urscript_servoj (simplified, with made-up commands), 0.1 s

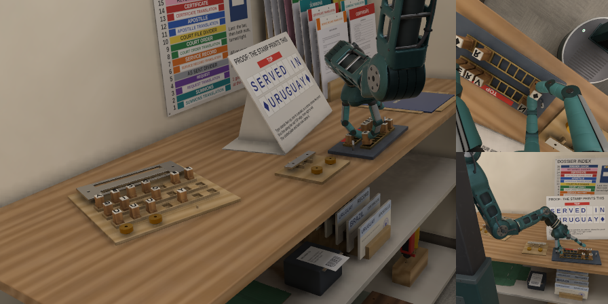R joints 42 8 88 -40 -65 -130, 324 -342 53, -8 -17 -98, -6 98 -17, 85, tips 0 -120 129, 14 8 150, -14 8 150. Torso joints 755. Base. Camera -237 947 519, 59 -74 -34, -80 -60 -8
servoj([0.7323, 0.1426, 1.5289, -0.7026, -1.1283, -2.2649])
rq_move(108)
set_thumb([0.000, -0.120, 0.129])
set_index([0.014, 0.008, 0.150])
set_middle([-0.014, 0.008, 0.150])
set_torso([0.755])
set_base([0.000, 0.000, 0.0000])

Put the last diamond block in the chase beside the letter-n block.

servoj([0.7319, 0.1434, 1.5119, -0.7083, -1.1158, -2.2528])
rq_move(135)
set_thumb([0.000, -0.121, 0.128])
set_index([0.008, 0.005, 0.147])
set_middle([-0.008, 0.005, 0.147])
